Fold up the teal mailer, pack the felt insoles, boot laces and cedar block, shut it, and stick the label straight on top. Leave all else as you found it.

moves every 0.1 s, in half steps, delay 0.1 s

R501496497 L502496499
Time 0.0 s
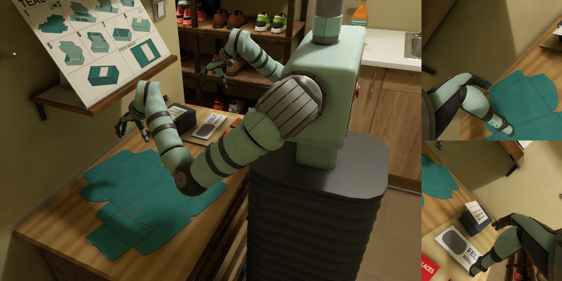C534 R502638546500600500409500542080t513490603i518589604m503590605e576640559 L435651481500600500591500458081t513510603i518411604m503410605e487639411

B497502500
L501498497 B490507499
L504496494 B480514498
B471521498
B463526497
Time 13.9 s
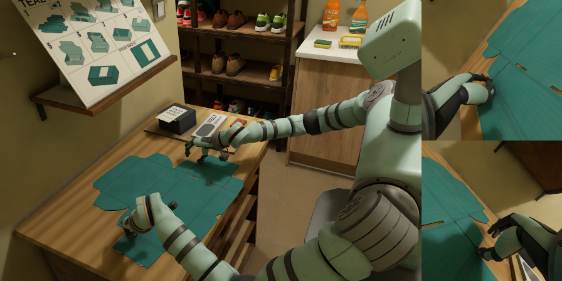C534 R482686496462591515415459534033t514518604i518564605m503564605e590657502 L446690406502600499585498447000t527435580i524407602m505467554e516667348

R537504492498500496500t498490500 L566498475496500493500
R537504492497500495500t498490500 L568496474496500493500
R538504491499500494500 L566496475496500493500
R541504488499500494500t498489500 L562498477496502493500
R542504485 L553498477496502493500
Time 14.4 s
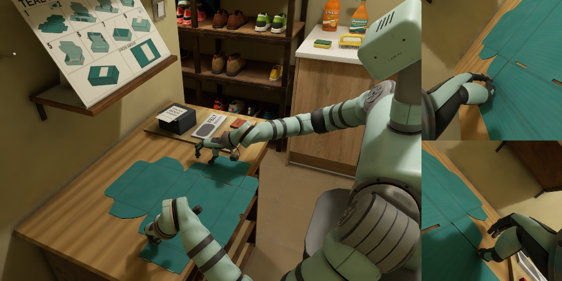C534 R492686494466593514414463534035t513516604i518564605m503564605e597658505 L463689399506600497585493448000t527435580i524409602m505467554e527676343

R536504486498500496500 L540498482495500494500
R526504489 L528498488
R515504494 L512498494498500496500
Rt499490501 L504500498
L502500499
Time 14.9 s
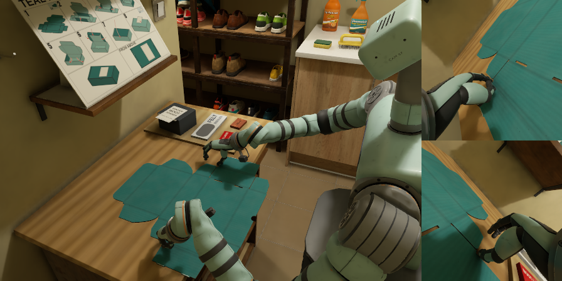C534 R498686491467594512413465535036t512515604i518564605m503564605e602659506 L471689395509599494584490447000t527435580i525408602m505467554e532679341

Li499503502
R502500499 L502496499
R502488499e505514475 L502484499e497482499
R502470499t500490500e512516449 L500466500e498462496
R504452498503500501500t500498500e511504443 L502450499i500499499e501448497
R505448497t501506499e506496443 L505448497i500497498e502448499
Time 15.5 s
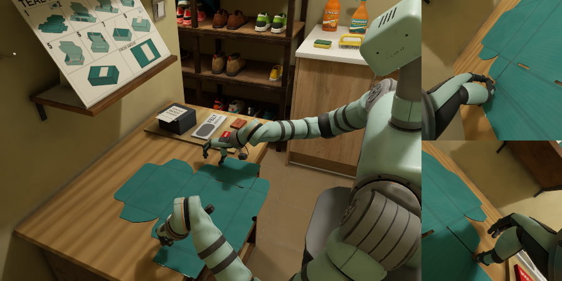C534 R498683491468594512413466535044t511507605i518564605m503564605e603661500 L471685395509599494584489447000t527435580i524411604m505467554e532675340

R504454498t501508499e503492444 L504454498e502450499
R500466500500500500500e502488447 L500466500e504452495
R500484500t500504500e501498450 L500482500e504468495
Re499510462 L500496500
hold
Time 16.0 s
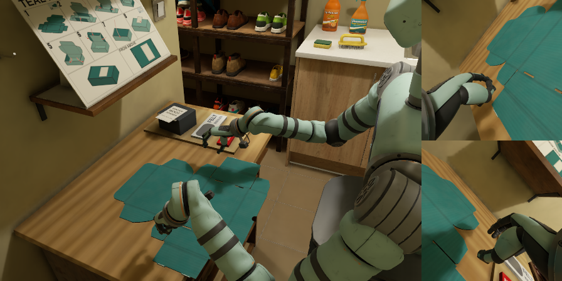C534 R499673491468594512413465534037t513514604i518564605m503564605e604659486 L471675395509599494584489447000t527435580i524408602m505467554e533662340

R500496500500500500500
hold
hold
Re500490518
Re501470549
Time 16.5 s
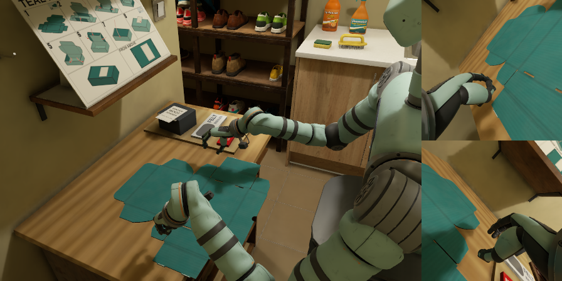C534 R498673491468594512413466534036t512515604i518564605m503564605e604661484 L471675395509599494584489447000t527435580i524408602m505467554e533663340

Re499452568
Re496442570
Re491436565
Re488438556
hold
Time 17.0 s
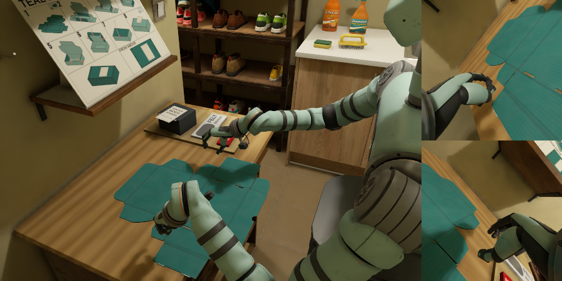C534 R498673491468594513413465534036t512515604i518564605m503564605e603645503 L471675395509599494584489447000t527435580i524408602m505467554e533663340

hold
hold
hold
Le478484466
Le452462430
L502496499e442446419
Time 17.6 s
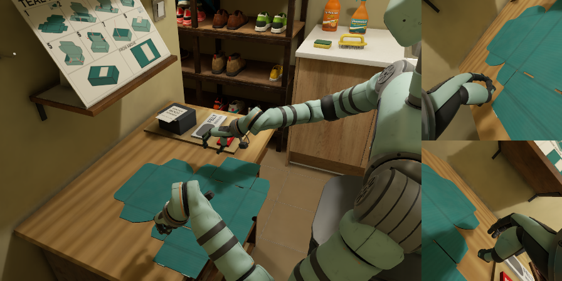C534 R498673491468594512413465534036t512515604i518564605m503564605e603644503 L471675395509599494584489447000t527435580i524408602m505467554e528659332

Le442434427
Le444424435
Le446418444
Le447414455
Le451412467
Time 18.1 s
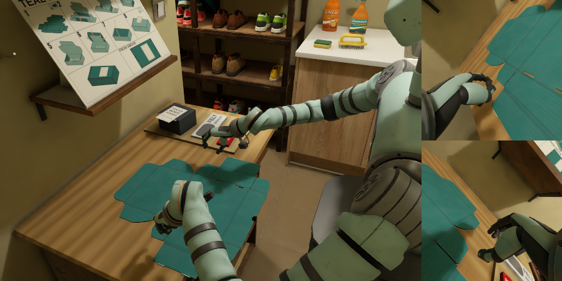C534 R498673491468594513413466534036t512515604i518564605m503564605e603644503 L471675395509599494584489447000t527435580i524408602m505467554e515643318

Le459416478
L501496497e476444488
hold
hold
hold
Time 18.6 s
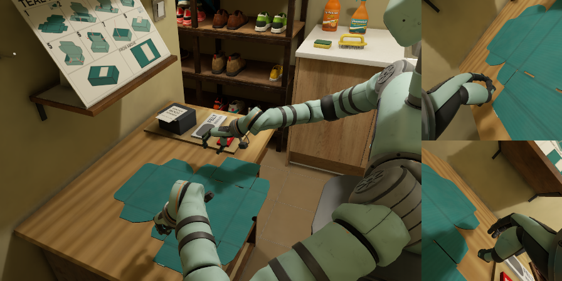C534 R498673491468594513413466534036t512515604i518564605m503564605e603644503 L471675395509599494584489447000t527435580i524408602m505467554e507626313

hold
R512502449497492490500e486500494 L485500497520498492500
R520508400493484481500e473506483 L468502494538494482500
R522508381492482480500e467512475 L460500492544492481500
R522508381491482478500 L461500493547494482500
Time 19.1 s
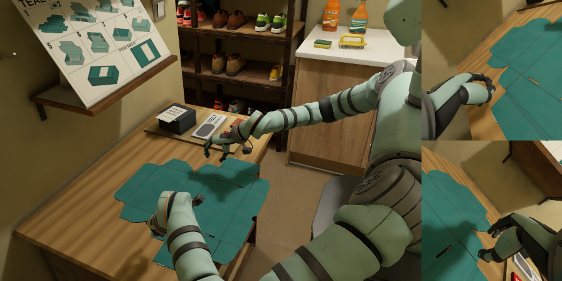C534 R501675477475597507408474529036t512515604i518564605m503564605e601645502 L466676395518598512585491448000t527435580i524408602m505467554e509627310

R521510383491480478500 L461502495547494482500
R521510388492480480500 L461502498544492481500
R519512402493484481500 L462502500544492481500
R516516417494488485500 L462502501545492483500
R511524434497492490500 L465504502545492483500
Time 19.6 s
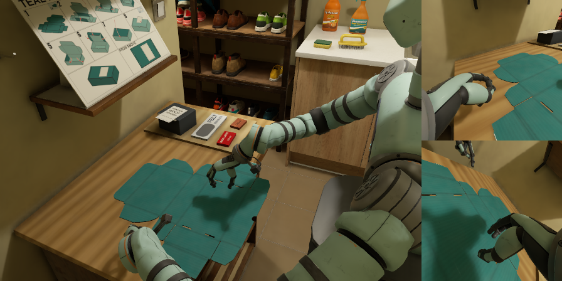C534 R506679447494600497401494514036t512515604i518564605m503564605e591649491 L455676396533578553587496451000t527435580i524408602m505467554e512633309

R508532446497496495500 L467506506544494484500
R505536457 L474510511537494485500
R503534467 L481512516532496488500
R506520481503500510500 L489516522523496493500
R508506494507500519500e514506502 L495520525515496494500
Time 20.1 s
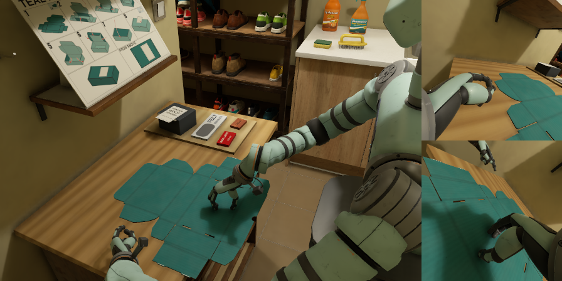C534 R506688434497600496401497511036t511515604i518564605m503563605e587654482 L447679399540549578589500455000t527435580i524408602m505467554e515644321

R510506497512500523500t502500500 L500524531509498495500
R508508498512500528500t503500500 L504528534
R508508498512500528500 L507532535
R506506499510500524500t504499501m500500501 L509530538
R504506500506500515500 L510518545
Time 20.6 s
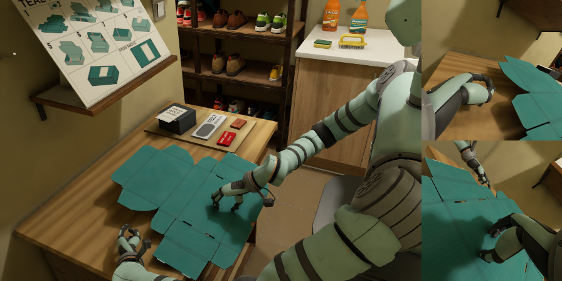C534 R508688433474596508404473509035t510516604i518564605m503564605e593657482 L448687408540543581590500456000t527435580i524408602m505467554e515647334

Rt505499501 L511506551
L512500554
Rt505499500 L517498559
L518498561
R499506503498500496500 L516498557
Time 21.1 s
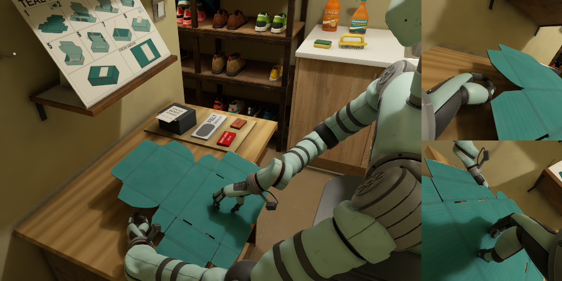C534 R508688433470595509405469509036t512515604i518564605m503564605e594658482 L452689423540543581590500456000t527435580i524408602m505467554e515648343

R497504504493500486500 L509496536
R496504505489500474500
R493504504485502467500t503499501m500499501e471484501 Lt500500499
R493504504484502465500 L501496497501500502500
R496510505487500462500t499500500 L501492497500506509500
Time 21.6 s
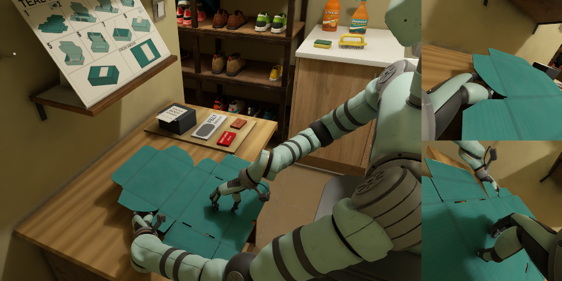C534 R507688433492600499401492511035t516514605i518562605m503563604e588654482 L453689429540543581590500456000t527434579i524408602m505467554e516649348

R497516504490498458500t497500499 L503486496500514518500
R501518502494500471500 L503474492500526534500
R505520502498500488500t498500500i500502501m501502503 L501462488501540549500
Ri500504501m501503503 L502454486500546556500t501500500
R508522503499500494500m501505504 L506450486500548561500
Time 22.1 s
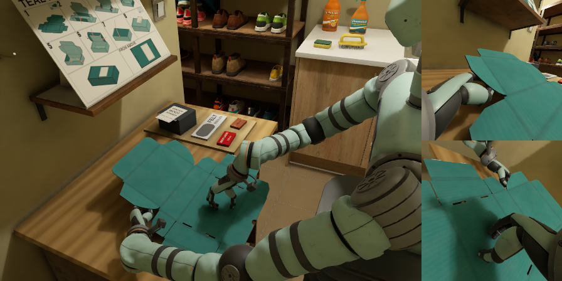C534 R506687433508599495401509510033t513514604i518560604m503560604e583651480 L454683426543558569568530433000t527435579i524408602m505467554e511643351

Ri500506502 L510452484501550563500i501500500
Rm500507504 L514456484499552564500
Ri500508502m500509505 L519460485499552564500
Ri501509502m500510504 L527466486499552564500t501499500
Ri501509502m500511504 L532472488499552564500
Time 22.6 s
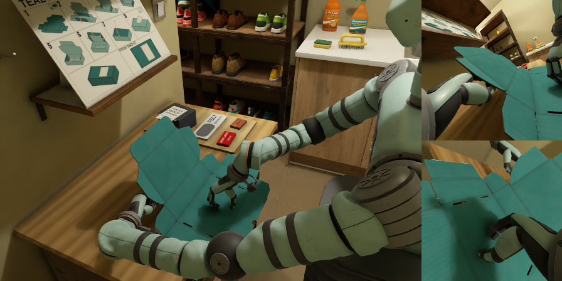C534 R506687433509599495401509510032t513515605i517560605m503559604e583651480 L457674422532578553509554416000t527435580i524408602m505467554e507637352

Ri501510502m500511504 L535480489500546556500t501499499e500504473
Ri501509501m500511504 L545492486500528534500
Ri501509501m500511503 L553504484
Ri501509500m500512503 L551514485
Ri501509500 L545520488t501500500
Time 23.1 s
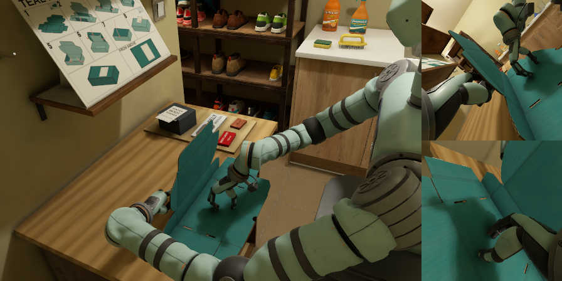C534 R506687433509599495401510510035t513515605i518562606m504562605e583651480 L469672416517587547468550419000t528434578i525408602m505467554e512644339

Ri501509500 L537522490
Rm500512503 L529522492
Ri500509500 L520518492t500501501
L515512494
Rm500513503 L507506496t500502502
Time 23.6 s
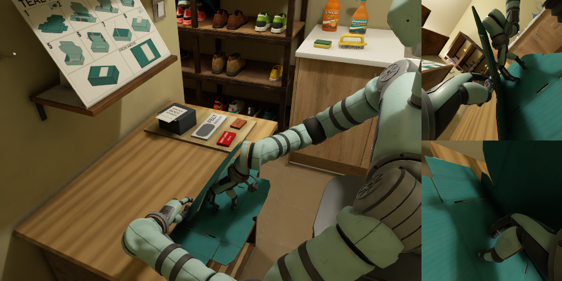C534 R507687433509599495401510510036t513515605i518564605m504562605e583651480 L477677414518587547469550419000t528433578i525408602m505467554e517650333

L500502496
Rm500513503 L482494482t501503503
L463482463
Ri500507501m500513503 L444470444
Rm500514503 L432462429500498500500
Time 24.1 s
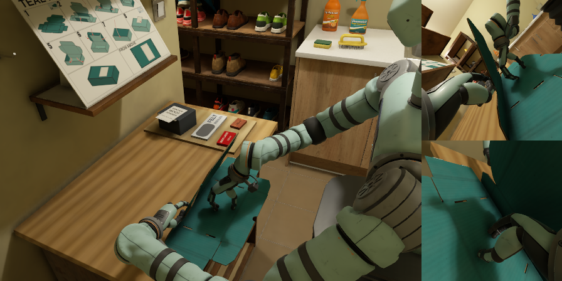C534 R507687433509599495401510510037t513515605i518565605m504563605e583651480 L472675408518587547469550419000t528435580i524407602m505467554e515648332

Ri500506501 L439462421496488500500
L466470416492474502500t499499499
L533500406492466502500
Rm500515503 L588526405496468500500
L571520441498480501500
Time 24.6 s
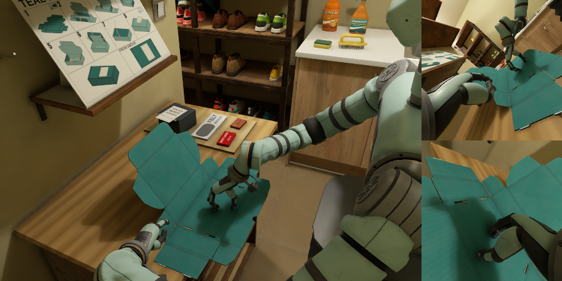C534 R507687433509599494401510510036t513515605i518564605m503563605e583651480 L467670384507589545485546412000t527435580i525408602m505467554e518644315

Ri501506501 L527508482
Ri501504501m500514503
L497502506
Ri501503501
hold
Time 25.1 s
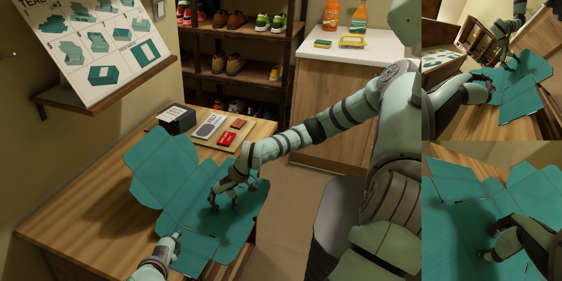C534 R507687433509599494401509511037t513515605i518565606m503564605e583651480 L473672379504589545490545411000t527435579i525408602m505467554e529648304

Rm500514503 L496500502
Ri501504500 L494502505
hold
Ri501503500
hold
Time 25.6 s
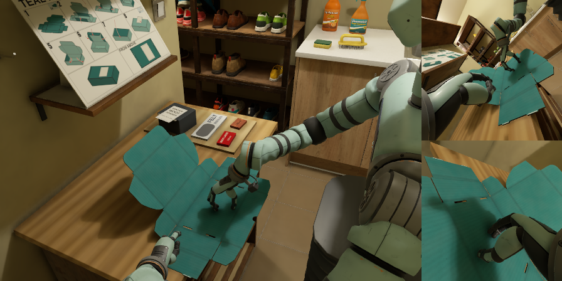C534 R507687433509599495401509511037t513515605i518564606m504564605e583651480 L473672379505589545490545411000t527435579i525408602m505467554e528648305

hold
Li499500500
Lt500508509i498501501m500501506
Ri500503500 Lt496531524i496502502m500497525
Ri500502500 Lt491555526i495504502m499477545
Lt489565516i495503502m499450544
L498498501t489548504m499452528
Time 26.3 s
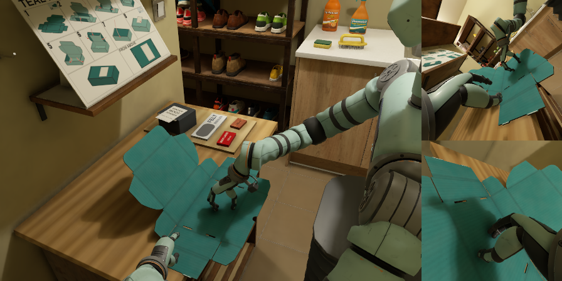C534 R507687433509599495401510511037t513515605i518564605m503563605e583651480 L473672379505589545490545411022t523470604i520410604m504459588e528648305

Lt492529497m500467508
Rm500515504 Lt495514497m500482500
Lm500490499
hold
Rt500498500i501504501m500517504 L502500504502500499500t500498501i500501501m500502500
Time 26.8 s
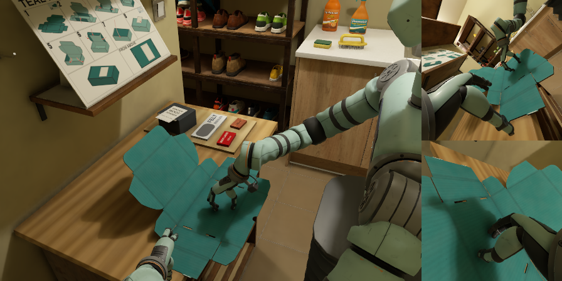C534 R506687433509599495401510511036t513515605i518564605m503563605e583651480 L473672379505589545490545411081t513510603i518411604m504412605e528648305

R502500504m500518503 L538508507511496499500t500492501i500507501m500509500
R502478504497498495500 L582518511520490499500t500489501i500512501m500513500
R499474516499478498500i500500499m500517502 L606520513525488501500t500489500i500513500m500512500
R501480529500452504500i499498499m500498499 L615518513528488501500t500491500i500512500m500512500
R503486537497440508500m500488498 L614520515530488500500t500494499i500511500m500511500
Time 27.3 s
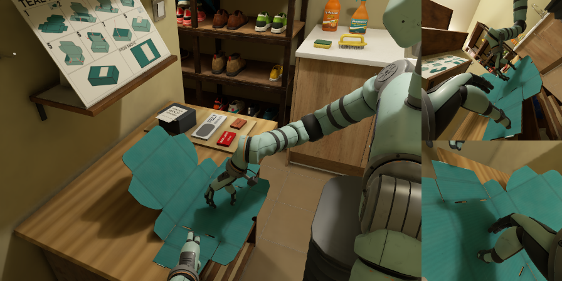C534 R506684435511599496401511498048t513513605i518567606m503581608e582650482 L490676381501581558497558419062t513499606i518424605m504424605e545657301

R500490538497436508500m500486497 L607524519527488500500t500496498i500505500m500505500
R497492538499436507500 L592532529527486500500t500492500i500505500m500505500
R495492539499436507500m500496499 L578542541527486500500i500505500
R495494539497438508500 L563548553523488501500t500499500i500501500m500501500
R496498536498442510500 L549548560522488502500t500497500i500501500m500501500e560516564
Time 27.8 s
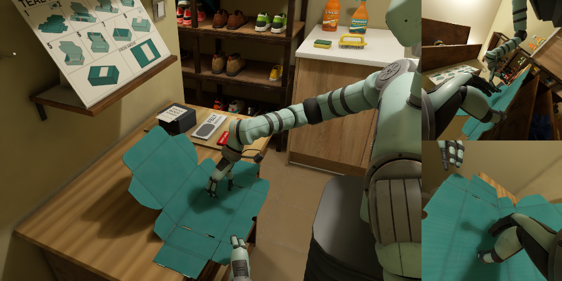C534 R505682447504600500422503437041t513512605i518566605m503566605e585640496 L517686391491562578507579439042t513489605i518435605m504434605e584668313

R499508528499454507500 L526536568514492502500t501487498i500509499m500505499e514510540
R501520515500468504500 L501520572507498501500t500499500i500501500m500501500e473510521
R501530506501482502500 L484510565503500501500t499500500i500499500e453510513
R501538502 L477502555t499504500e449510511
R502528499 L482486539497500499500e463504503
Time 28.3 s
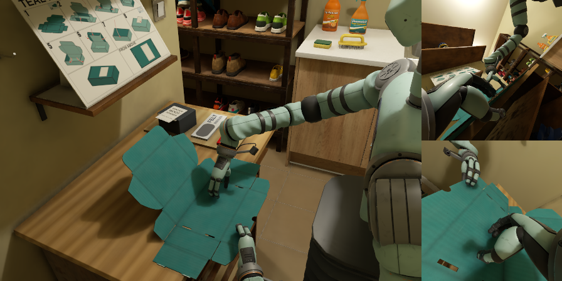C534 R504688451500600500441500419042t513511605i518566605m503565605e585641495 L517692410487555582509583445038t512486604i518436605m504435605e579671320

Rt500502500 L494474523496500500500i500499500m500499500e478500493
Rt500504500i500498500m500499500 L500468513490500498500e482494478
Rt501510499i500494500m500497500 L502464508482500496500e472490463
Rt501516498i500490499m500495499 L498460510473500496500e448484448
Rt501517498 L495460512466502495500t500498501e426480453
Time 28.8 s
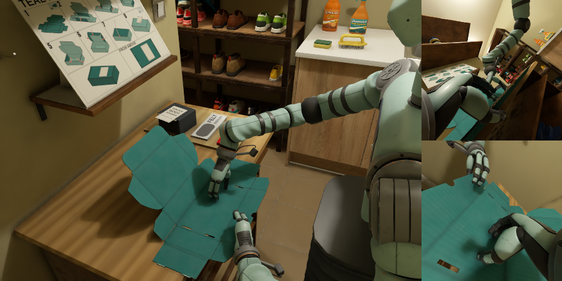C534 R504688451500600500441500419041t512511604i517565605m503564605e584641495 L517686413488564576510577437042t513489604i518435605m504434605e574670316

Rt501514498i501492499m500498500 L488460515462498493500t500497501e430484478
Rt501507499i501497499m500501500 L481462519460490492500t500495501e447498516
Rt501501500i501501500m500503501 L473468521460486492500t499493500
Rt501499501i500502501 L466474522461484491500t499491500
Rt501497501i500503501m500503501 L464482521463484490500t498490499
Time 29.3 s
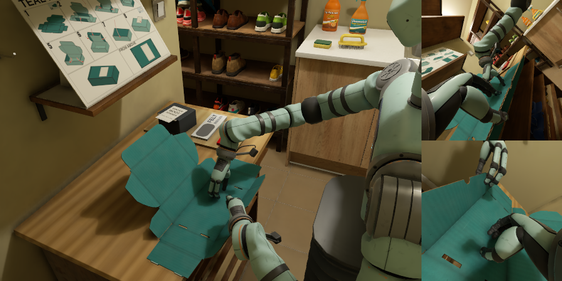C534 R504688451500600500441500419028t512520603i517560604m503561604e584641495 L512678417489587548520549415045t514492605i518435605m504434605e559668315

Rt501496501 L460488523468484490500t498490499
Ri500504501 L459496521470486491500t498490499
Rt501495501m500503501 L463502519476488492500t497490499
L466508517480488492500t497490499
Ri501504501 L470514516484490495500
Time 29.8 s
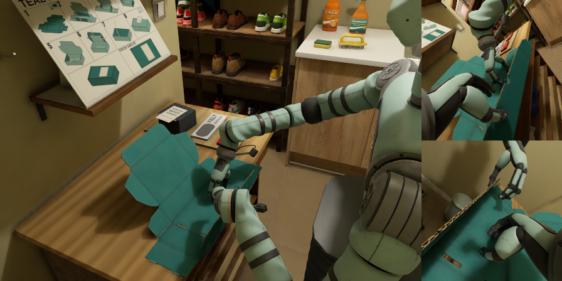C534 R504688451500600500441500419029t511520603i517560604m503563604e584641495 L503677421492597522535524409041t514488605i518435605m504434605e546668331

L474516511489494497500t497492499
Rt501494501 L480516508496496497500t497494499
L487512505500498500500
L494508501500498500500t497496499
L502496486511490486500t497497500e521510496
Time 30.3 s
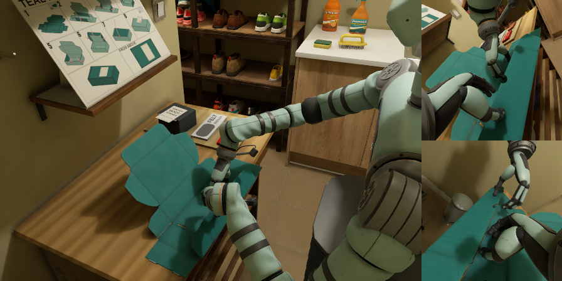C534 R504688451499600500441499419030t511520603i517561605m503563605e584641495 L498680424493598516540518410036t513484604i518435605m504434605e542667336

L508486469522478468500t497498500
L514488445529470460500t497500500
L517498428531468459500t497501500
L513514412530468458500t498502500
L508526403530468458500t499502500e579504439
